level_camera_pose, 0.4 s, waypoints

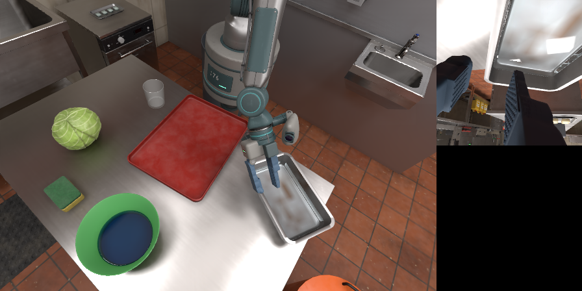R 217 571 273, 36 73 -59, 91 -14 39, 39. Camera 693, 8 82 57, 100 -10 0
R554643318536573441591486539039

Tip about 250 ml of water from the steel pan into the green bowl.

R557665308
